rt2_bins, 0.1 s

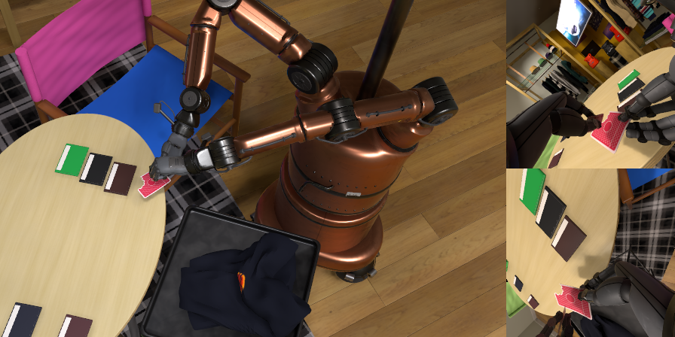R 407 -491 869, 100 -8 -2, -3 -14 -99, 0, tips 13 33 106, 18 43 106, 3 41 107, -10 38 102. L 448 -477 905, 13 -41 -90, -37 82 -43, 0, tips 13 -38 104, 13 -49 105, 6 -38 53, -8 -36 47. Camera 1209 -96 2262, -54 -9 -84, -29 95 8

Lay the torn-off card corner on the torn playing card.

0 129 128 128 128 128 128 255 128 128 128 128 128 128 128 128 128 128 128 128 128 128 126 128 128 128 255 128 128 128 128 128 128 128 128 128 128 128 128
